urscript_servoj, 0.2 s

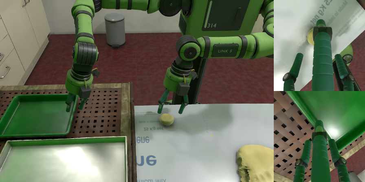R joints 7 96 -23 100 73 -77 14, 363 -581 68, 0 -34 -94, -1 -94 34, 43. L joints 84 -21 -91 70 77 -80 68, 394 -237 74, 12 -17 -98, -40 -91 11, 77. Torso joints 627. Camera 903 -370 611, -75 3 -67, 4 100 0
servoj([0.1289, 1.6777, -0.3985, 1.7538, 1.2769, -1.3519, 0.2395]) # right
rq_move(149) # right
servoj([1.4581, -0.3593, -1.5807, 1.2212, 1.3366, -1.3955, 1.1925]) # left
rq_move(62) # left
set_torso([0.627])

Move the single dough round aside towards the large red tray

servoj([0.1129, 1.6408, -0.4057, 1.7195, 1.2435, -1.3301, 0.2268]) # right
servoj([1.4165, -0.3626, -1.6124, 1.1913, 1.3102, -1.3609, 1.1756]) # left
